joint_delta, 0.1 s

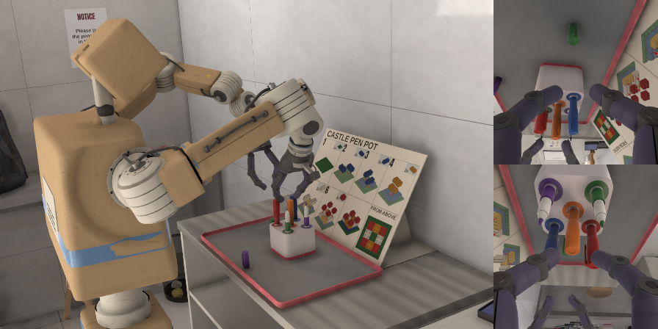R joints 115 6 -109 73 -54 34 -11, 463 -5 964, 0 41 -91, -100 -1 0, 29, tips 0 -23 146, 0 23 147. L joints 124 24 -127 88 -40 35 -5, 482 143 957, 7 -40 -91, 98 18 0, 25, tips 0 21 146, 0 -20 147. Torso joints 433. Base. Camera -197 -1173 1439, 41 87 -27, 89 -44 -7

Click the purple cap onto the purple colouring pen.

R527557536645501453579501t500500500i500501500 L501500500500499501500501 B500500500
